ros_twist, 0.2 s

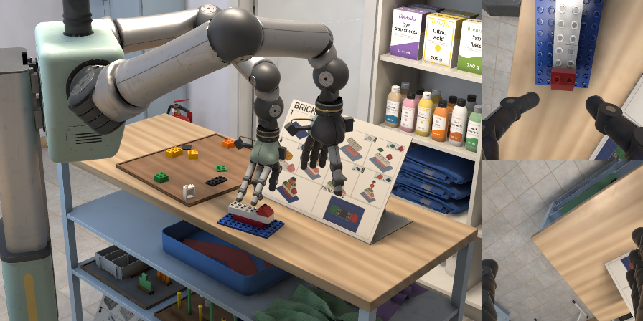R 550 -303 1143, 0 0 -100, 0 100 0, 126, tips 0 -75 145, 23 74 147, 0 74 147, -23 74 147. L 509 -11 976, -1 -1 -100, 75 67 -2, 46, tips 0 32 145, 23 -99 133, 0 -31 147, -23 -102 130. Base. Camera -65 -1720 1835, 26 88 -39, 96 -28 1

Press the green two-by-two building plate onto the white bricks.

right_twist: {linear: {x: 0.000, y: 0.000, z: 0.000}, angular: {x: 0.00, y: 0.00, z: 0.00}}
right_gripper: {position: 0.126}
right_thumb: {thumb_x: 0.000, thumb_y: 0.000, thumb_z: 0.000}
right_index: {index_x: 0.000, index_y: 0.000, index_z: 0.000}
right_middle: {middle_x: 0.000, middle_y: 0.000, middle_z: 0.000}
right_ring: {ring_x: 0.000, ring_y: 0.000, ring_z: 0.000}
left_twist: {linear: {x: 0.000, y: 0.000, z: 0.000}, angular: {x: 0.00, y: 0.00, z: 0.00}}
left_gripper: {position: 0.047}
left_thumb: {thumb_x: 0.000, thumb_y: 0.015, thumb_z: 0.005}
left_index: {index_x: 0.000, index_y: -0.004, index_z: -0.005}
left_middle: {middle_x: 0.000, middle_y: -0.016, middle_z: 0.003}
left_ring: {ring_x: 0.000, ring_y: 0.000, ring_z: 0.000}
cmd_vel: {linear: {x: 0.000, y: 0.000}, angular: {z: 0.00}}
